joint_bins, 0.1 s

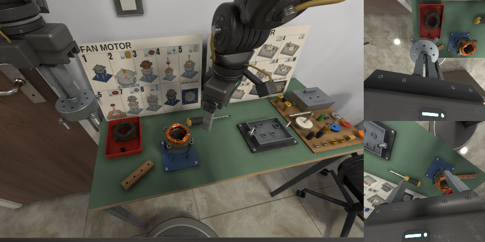R joints 130 16 -102 120 -69 32 -38, 408 -94 207, 0 0 -100, -81 58 0, 98. L joints 154 34 -120 124 -69 48 -6, 388 244 301, 0 0 -100, -2 -100 0, 7. Torso joints 618. Base. Head 0 50. Camera 128 1 510, 64 0 -77, 0 -100 0

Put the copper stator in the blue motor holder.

137 138 119 130 130 133 154 227 125 121 133 126 132 128 137 0 128 128 128 128 128 128
